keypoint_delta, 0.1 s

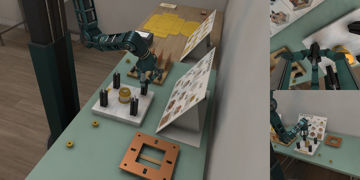R 84 656 896, 1 100 6, -98 2 -19, 25, tips 0 -22 152, 16 9 151, -19 11 152. Base. Camera 768, 3 62 78, 100 -5 0

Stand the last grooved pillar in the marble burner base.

R500507500485500497515500503t499520490i494493496m520478485 B500500500
